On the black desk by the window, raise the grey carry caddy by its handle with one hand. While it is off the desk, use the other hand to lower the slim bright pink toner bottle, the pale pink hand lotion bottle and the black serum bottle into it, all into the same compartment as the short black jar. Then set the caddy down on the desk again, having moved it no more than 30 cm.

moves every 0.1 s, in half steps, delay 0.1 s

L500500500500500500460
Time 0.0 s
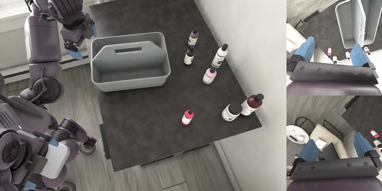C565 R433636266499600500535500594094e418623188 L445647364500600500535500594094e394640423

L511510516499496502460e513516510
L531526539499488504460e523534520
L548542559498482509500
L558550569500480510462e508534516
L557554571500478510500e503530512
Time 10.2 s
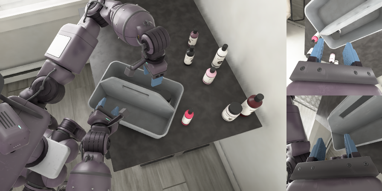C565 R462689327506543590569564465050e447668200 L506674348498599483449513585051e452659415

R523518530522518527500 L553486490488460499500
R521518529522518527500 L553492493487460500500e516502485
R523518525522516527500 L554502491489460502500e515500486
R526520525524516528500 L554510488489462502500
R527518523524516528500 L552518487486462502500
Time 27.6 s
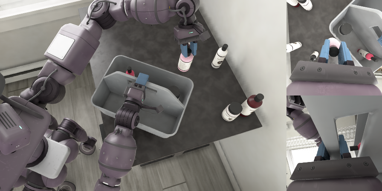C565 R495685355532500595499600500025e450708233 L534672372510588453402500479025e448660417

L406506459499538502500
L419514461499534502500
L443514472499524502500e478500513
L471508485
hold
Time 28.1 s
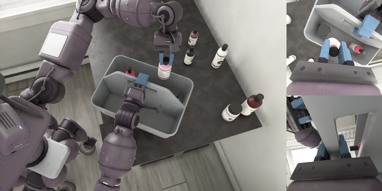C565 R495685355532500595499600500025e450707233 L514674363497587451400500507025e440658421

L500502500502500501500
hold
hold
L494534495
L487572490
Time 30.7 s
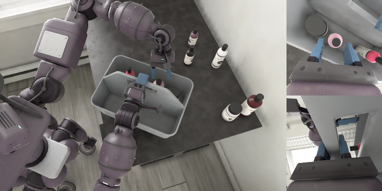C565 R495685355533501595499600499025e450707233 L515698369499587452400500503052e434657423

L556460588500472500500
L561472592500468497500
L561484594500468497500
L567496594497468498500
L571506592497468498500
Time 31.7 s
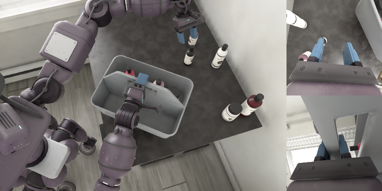C565 R495685355533501595499600499025e450708233 L548700414526584453413500451052e450663417

L541562529497482498500
L523546510
L509524502
L502506501
hold
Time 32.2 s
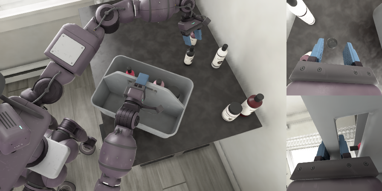C565 R495685355532501595499600500025e450708233 L553709418531583454417500444052e456668415

hold
L505530494503500500500
L508558489
L509566484503500500500
L507550490501498498500
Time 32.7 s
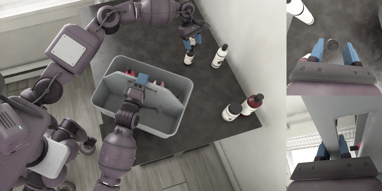C565 R495686355533501595499600499025e450708233 L555718416531584455417501444052e457670414

L502526494
hold
hold
L500500500
L500500500500500500465
hold
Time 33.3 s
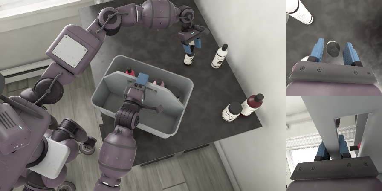C565 R495685355533501595499600500025e450708233 L555722415532584456417501444052e457671414

hold
hold
hold
hold
L498494499
L494470495500502500500
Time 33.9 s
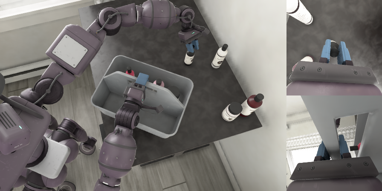C565 R495685355532501595499600500025e450708233 L555722415532584456417501444021e457671414

L486438492500504500500
L472410484500510500500
L461398475500514500500
L450398467500518500500
L443404462500518500500
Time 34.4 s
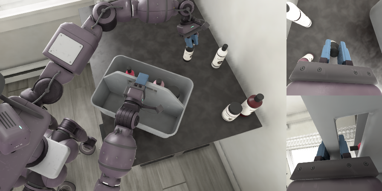C565 R495685355532501595499600500025e450708233 L550704411528584454414501450021e450663418

L434408458500518500500e449474524
L429412454499518502500
L423414446497520500500
L420420444500520500500
L421430442500520500500
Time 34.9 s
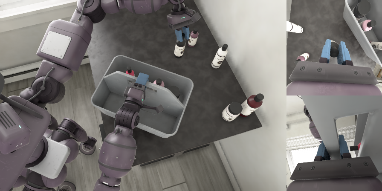C565 R495685355532501595499600500025e450707233 L535683401521584450407501462021e439658422

L418436440499520502500
L414444435499518502500
L413454429500518500500
L414470425500518500500e458500513
L416486426499518502500
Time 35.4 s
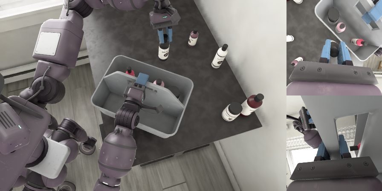C565 R495685355532501595499600500025e450707233 L512668383512584448402501479021e424655426

L426500432499514502500
L444510442499508502500
L467508465
hold
L498500499
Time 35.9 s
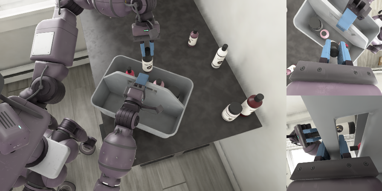C565 R495685355533501595499600500025e450707233 L498668370508584447401501487021e418655428

hold
L500504497
L496534495
L492570491
L488596489e478506506
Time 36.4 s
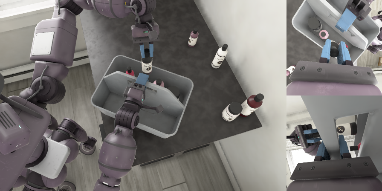C565 R495685355532501595499600500025e450707233 L498673369507584446401501487021e416655428

L490606490
L493604492
L495596496
L497572498
L497550500
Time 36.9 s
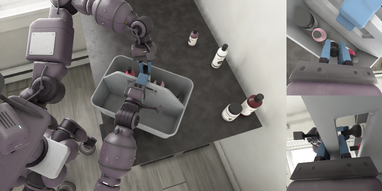C565 R495685355533501595499600499025e450707233 L496697367507584446401501487021e414655429

L497524500
L497508500
hold
L500498500
L500498500500500500531
hold
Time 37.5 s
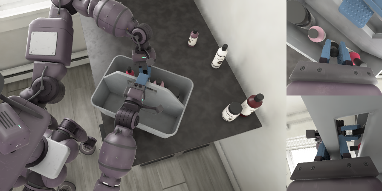C565 R495685355532501595499600500025e450707233 L496704367507584447401501487021e414655428

L498498499
hold
hold
hold
L499496502
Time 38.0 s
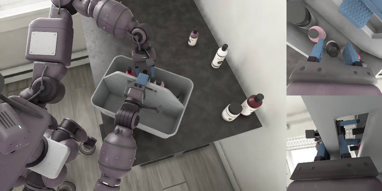C565 R495685355533501595499600499025e450707233 L496704367507584446401501487052e414655428

L500474510e493506502
L503450522e490506503
L508434539e490504503
L514434551
L522446560
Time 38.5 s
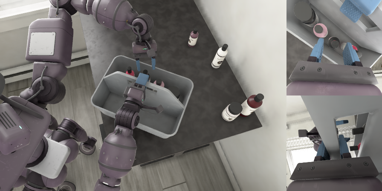C565 R495685355532501595499600499025e450708233 L497693373507584446401501487052e412656429

R500502500 L527460561
R500522500 L525476549
R498544499 L518488536
R498560499e491536496 L510496520
R500562500502500497500e490530493
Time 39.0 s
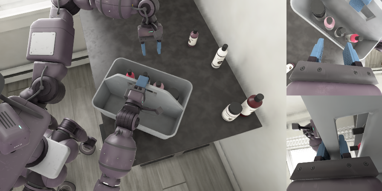C565 R495694355533500595499600500025e449713233 L503686386507584446401500487052e415655428

R498552499
R498534499
R498516499
hold
hold
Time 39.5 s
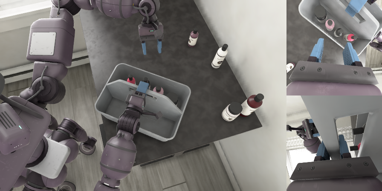C565 R495702355533500595500600500025e448716232 L503686386507584447401500487052e415655428

R500500500501500498525
hold
hold
hold
hold
R500502500500500500500
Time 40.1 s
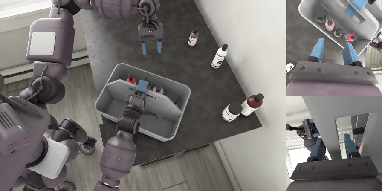C565 R495702355532500595500600500050e448717232 L503686386507584447401500487052e415655428

R498500496
R489498472
R481498445
R474498422e486528426
R471492415e484520418
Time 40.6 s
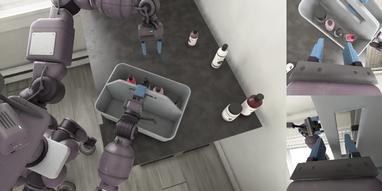C565 R492702348533500595500600500050e446720227 L503686386507584447401500487052e415655428

R470480414e483508417
R470468420e485498424
R477456437e492484441
R484454458e499478459
R490466480
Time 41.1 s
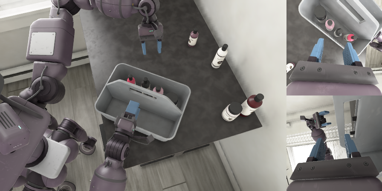C565 R486694328533500595500600500050e443721207 L503686386507584447401500487052e415655428

hold
hold
R502500501
hold
R500500500
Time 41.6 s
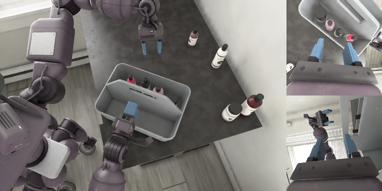C565 R485692327532500595500600500050e443720206 L503686386507584447401500487052e415655428

hold
hold
hold
hold
hold
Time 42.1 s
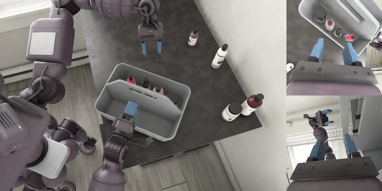C565 R485692327532500595500600500050e443720206 L503686386507584447401500487052e415655428

hold
hold
hold
hold
hold
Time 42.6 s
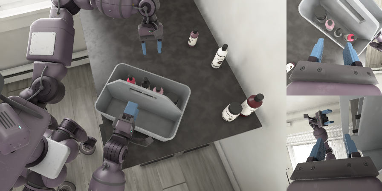C565 R485692327532500595500600500050e443720206 L503686386507584447401500487052e415655428

done
